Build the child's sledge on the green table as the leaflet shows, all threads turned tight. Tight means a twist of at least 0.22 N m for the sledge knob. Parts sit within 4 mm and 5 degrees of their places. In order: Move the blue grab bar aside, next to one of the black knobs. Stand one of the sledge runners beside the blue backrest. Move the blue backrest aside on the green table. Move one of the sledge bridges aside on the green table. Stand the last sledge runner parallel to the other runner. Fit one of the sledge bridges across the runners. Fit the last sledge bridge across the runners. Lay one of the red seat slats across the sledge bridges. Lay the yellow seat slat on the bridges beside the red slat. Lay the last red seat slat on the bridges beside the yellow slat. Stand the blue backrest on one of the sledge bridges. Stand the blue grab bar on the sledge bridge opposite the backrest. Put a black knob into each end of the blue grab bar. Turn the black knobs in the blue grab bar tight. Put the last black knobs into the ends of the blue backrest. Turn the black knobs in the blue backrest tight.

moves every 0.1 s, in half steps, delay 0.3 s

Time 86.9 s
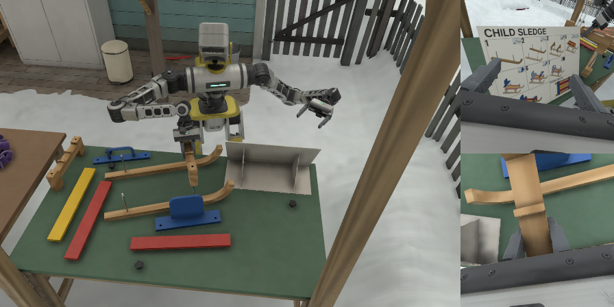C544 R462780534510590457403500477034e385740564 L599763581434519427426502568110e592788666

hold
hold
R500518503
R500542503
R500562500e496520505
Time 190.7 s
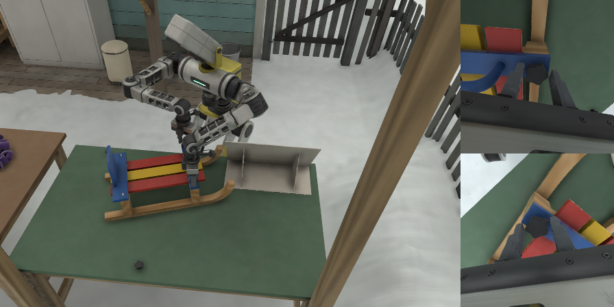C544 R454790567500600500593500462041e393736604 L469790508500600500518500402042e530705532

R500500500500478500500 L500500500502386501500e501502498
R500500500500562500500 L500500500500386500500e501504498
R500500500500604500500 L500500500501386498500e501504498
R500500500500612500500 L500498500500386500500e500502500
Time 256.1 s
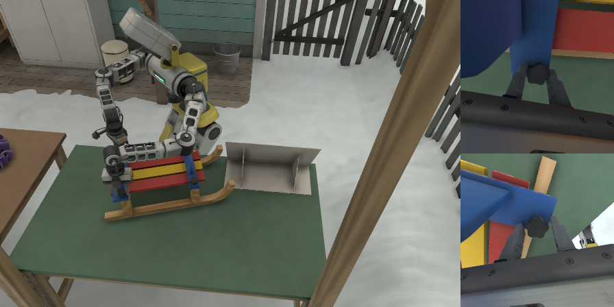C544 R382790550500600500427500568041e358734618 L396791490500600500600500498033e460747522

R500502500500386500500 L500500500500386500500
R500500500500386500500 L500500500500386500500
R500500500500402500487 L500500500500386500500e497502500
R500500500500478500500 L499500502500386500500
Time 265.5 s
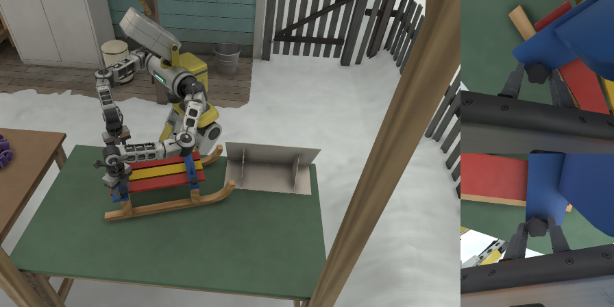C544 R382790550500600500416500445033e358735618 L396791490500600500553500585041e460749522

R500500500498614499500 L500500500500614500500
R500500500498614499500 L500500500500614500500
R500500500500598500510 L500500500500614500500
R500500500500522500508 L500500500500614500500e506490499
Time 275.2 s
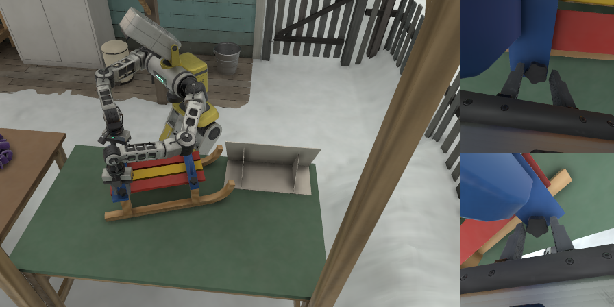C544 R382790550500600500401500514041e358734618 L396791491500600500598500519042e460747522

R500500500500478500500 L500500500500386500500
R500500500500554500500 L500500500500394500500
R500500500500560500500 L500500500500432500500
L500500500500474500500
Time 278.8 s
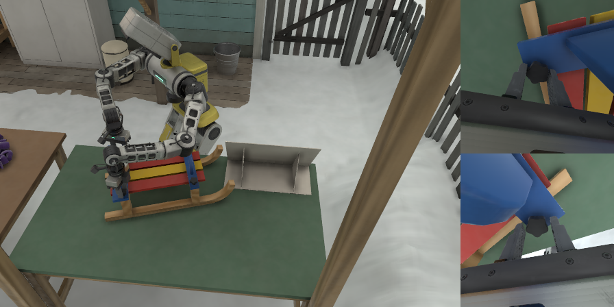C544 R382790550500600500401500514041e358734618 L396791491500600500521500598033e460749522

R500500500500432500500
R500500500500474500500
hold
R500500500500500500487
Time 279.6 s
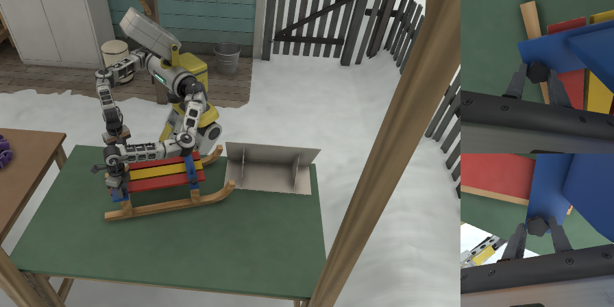C544 R382790550500600500422500437033e358735618 L396791491500600500521500598033e460749522

hold
R500500500500538500500 L498500499500544500500
R500500500500574500500 L498500499500590500500
R500500500500590500500 L498500499500610500500e503492500
R500500500500592500500 L500500500500604500500
R500500500500594500500 L500500500500566500500
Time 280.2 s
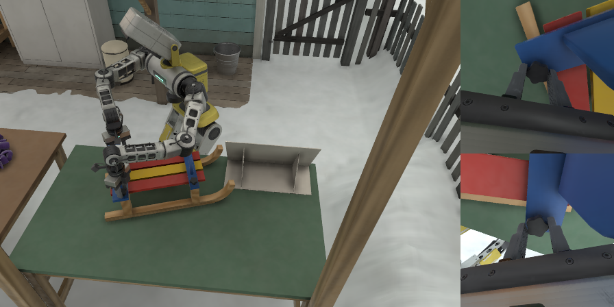C544 R382790550500600500413500451033e358734618 L396791491500600500541500591034e460749522

R500500500500594500500 L500500500500526500500
R500500500500592500500
R500500500500588500500
R500500500500558500500
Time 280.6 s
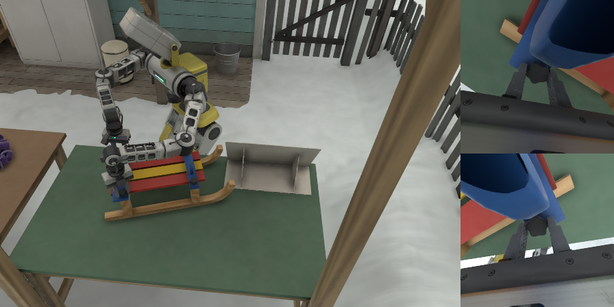C544 R382790550500600500401500515033e358734618 L396791490500600500585500553034e460748522

hold
hold
hold
L499500502500544500500
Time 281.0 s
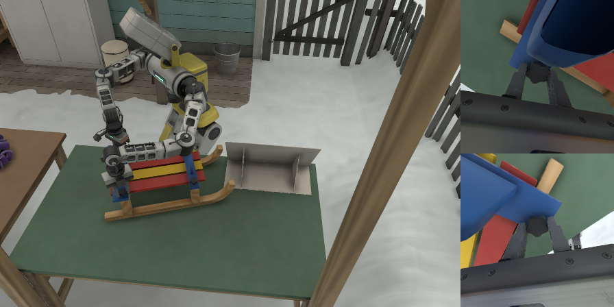C544 R382790550500600500419500559034e358734618 L396791490500600500585500553033e460748522

L499500502500588500500
L502500501500608500500e504490498
L502500501500602500500
L502500501500566500500
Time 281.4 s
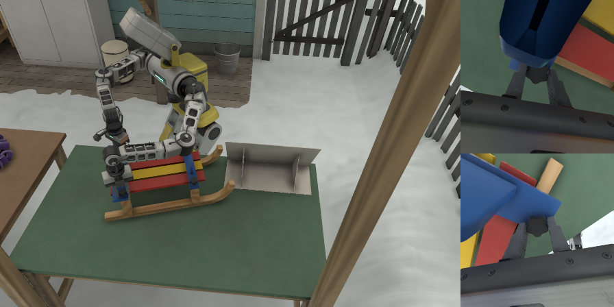C544 R382790550500600500420500560033e358734618 L396791490500600500594500534033e460748522

L502500501500528500500
L503500500
hold
L503500500500494500510
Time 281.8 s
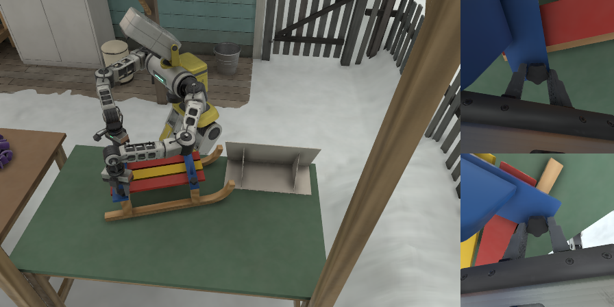C544 R382790550500600500420500560033e358734618 L396791491500600500598500480034e460746522

L503500500500456500507
L503500500500414500500
L500500500500394500500
L498498499500390500500e497500500
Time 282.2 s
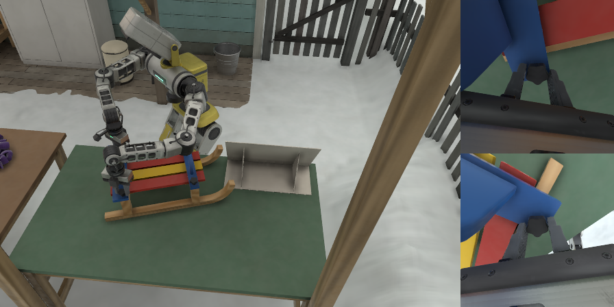C544 R382790550500600500420500560033e358734618 L396791491500600500598500478036e461747522

L500500500500390500500
L500500500502398501500
L500500500502436501500
L500500500500474500500
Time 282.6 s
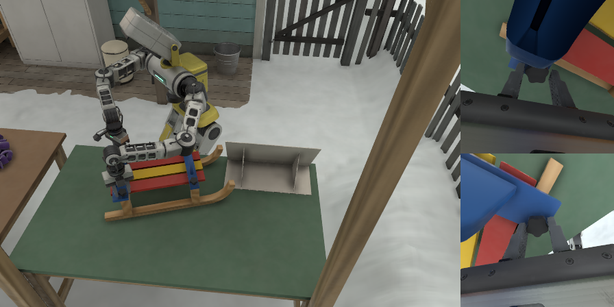C544 R382790550500600500420500560033e358734618 L396791491500600499589500546041e460748522

hold
L500500500500500500488
L500500500500502500500
hold
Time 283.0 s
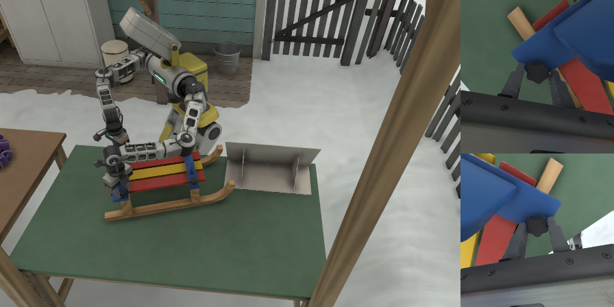C544 R382790550500600500420500560033e358734618 L396791491500600500556500583041e460748522

hold
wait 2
L500500500500546500500
L500500500500590500500
L499500502500610500500
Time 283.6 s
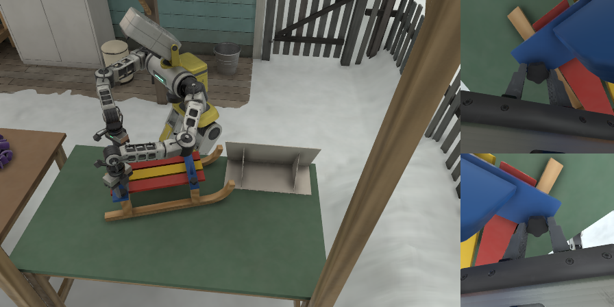C544 R382790550500600500420500560033e358734618 L396791491500600500556500583034e460748522

L499500502500604500500e501490498
L500500503500570500500
hold
hold
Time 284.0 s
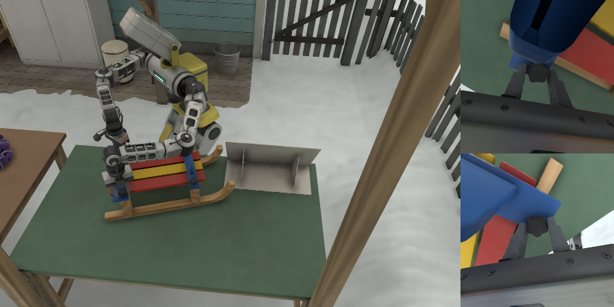C544 R382790550500600500420500560033e358734618 L396791490500600500593500537035e460748522

hold
R500500500499502502511 L502500501501500498511
hold
R500500500500500500500
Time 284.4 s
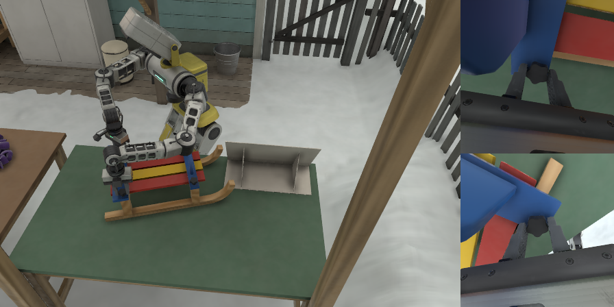C544 R382790550500600500420500560033e358734618 L396791491499600500599501517033e461747522

hold
R500494500 L500494500
R502482501 L500482500
R498462509 L504466501
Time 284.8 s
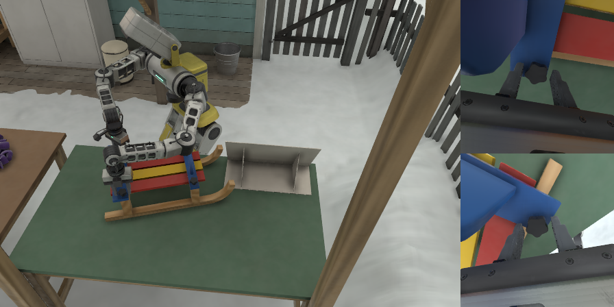C544 R382790550500600500420500560044e358734618 L396791491500600500599500517044e460747522

R495444521e481476516 L510448503
R489430534500500500536e469470525 L520432503500500500536
R488422550 L534420505
R485418561 L541414508e535456496
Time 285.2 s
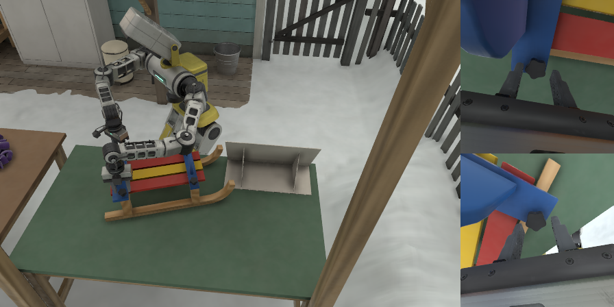C544 R382786550500600500420500560044e357732618 L397787491500600500599500517044e460746522

R482418564 L546416509
R482418564 L544416508e536438502
R484420563e470444550 L544418508500500500500e538432506
R486428557e480446547 L540426507e532442507
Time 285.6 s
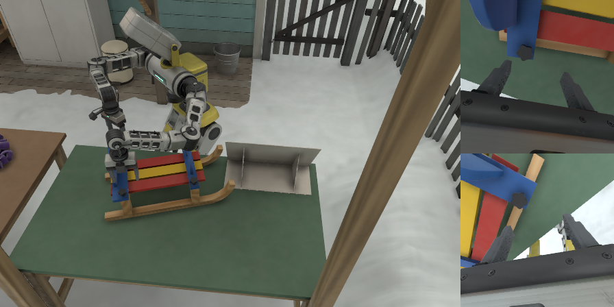C544 R379768562500600500420500560080e349724625 L404769492500600500599500517080e465739521

R490444544e487456538 L531444505e521460508
R494466528e494470525 L519466501e511474506
R496486512 L507486500
hold
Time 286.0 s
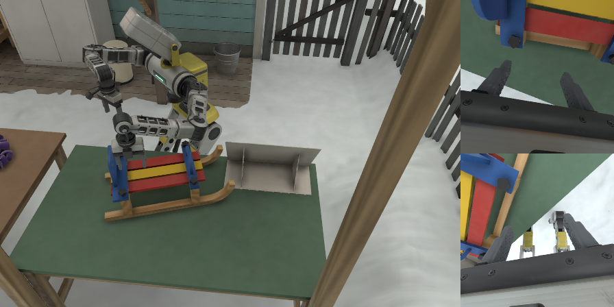C544 R375752574500600499420500560080e343713636 L413753494499600500599501517080e473727522

hold
L500500500
hold
hold
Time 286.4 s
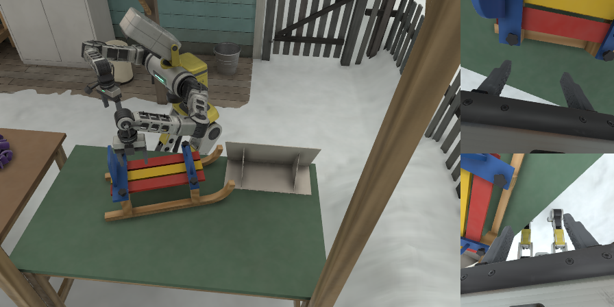C544 R375749577500600500420500560080e342709639 L414749494500600500599500517080e474723522

hold
hold
hold
hold
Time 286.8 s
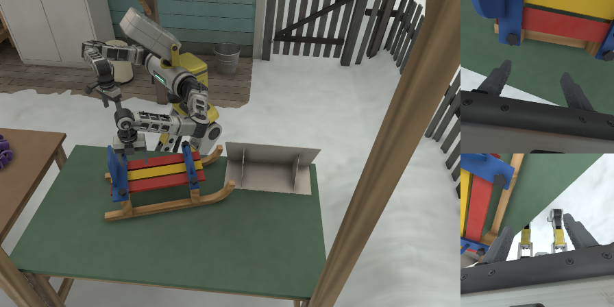C544 R375749577500600500420500560080e342710639 L414749494500600500599500517080e474723522

hold
hold
hold
hold
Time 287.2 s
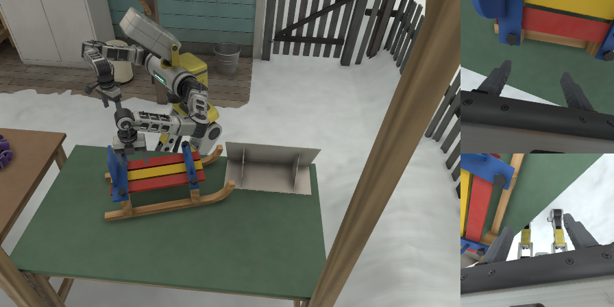C544 R375749577500600500420500560080e342710639 L414749494500600500599500517080e474723522

done
